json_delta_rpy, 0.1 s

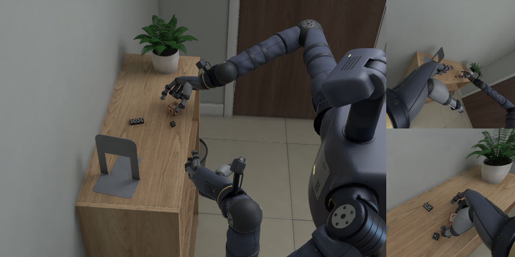R 572 -387 48, 56 49 -67, 65 -76 -1, 46, tips 15 5 122, 15 89 125, 6 43 74, -10 40 66, -21 39 60. L 395 87 262, -19 -95 -23, -98 17 11, 96, tips 15 12 123, 21 -106 124, 4 -106 125, -13 -107 122, -28 -104 102. Camera 376 990 1150, 6 -75 -66, -100 -9 0

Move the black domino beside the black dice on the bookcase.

{"right": {"position": {"x": 11.2, "y": 6.2, "z": 3.3}, "rotation": {"roll": -1.3, "pitch": 1.8, "yaw": -3.3}, "grip": 0.33, "thumb": {"thumb_x": 0.0, "thumb_y": 6.0, "thumb_z": -7.6}, "index": {"index_x": 0.0, "index_y": -4.6, "index_z": -6.1}}}
